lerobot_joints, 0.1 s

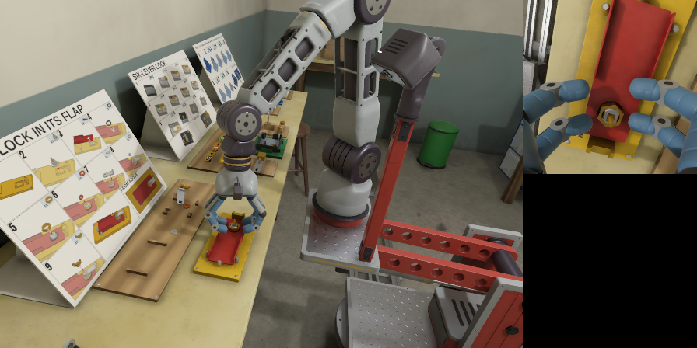R joints -46 8 127 14 40 18, 579 325 31, -5 17 -98, 96 30 0, 34, tips 18 -25 131, 18 25 131, -18 25 131, -18 -25 131. Torso joints 245. Base. Camera 440 942 539, 12 -86 -49, -98 -19 8
{"j1.pos": -46.0, "j2.pos": 8.3, "j3.pos": 127.4, "j4.pos": 13.9, "j5.pos": 40.2, "j6.pos": 18.5, "grip.pos": 27, "thumb_x.pos": 18.4, "thumb_y.pos": -24.7, "thumb_z.pos": 131.1, "index_x.pos": 18.4, "index_y.pos": 25.2, "index_z.pos": 130.7, "middle_x.pos": -18.4, "middle_y.pos": 25.4, "middle_z.pos": 130.6, "ring_x.pos": -18.4, "ring_y.pos": -25.4, "ring_z.pos": 130.6, "t1.pos": 245.1, "forward.pos": 0.0, "left.pos": 0.0, "turn_left.pos": 0.0}

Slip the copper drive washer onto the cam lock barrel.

{"j1.pos": -43.0, "j2.pos": 8.5, "j3.pos": 125.4, "j4.pos": 15.2, "j5.pos": 43.5, "j6.pos": 8.8, "grip.pos": 20, "thumb_x.pos": 18.4, "thumb_y.pos": -19.4, "thumb_z.pos": 129.1, "index_x.pos": 18.4, "index_y.pos": 18.9, "index_z.pos": 128.2, "middle_x.pos": -18.4, "middle_y.pos": 19.6, "middle_z.pos": 128.1, "ring_x.pos": -18.4, "ring_y.pos": -19.7, "ring_z.pos": 128.1, "t1.pos": 245.1, "forward.pos": 0.0, "left.pos": -0.2, "turn_left.pos": 0.0}
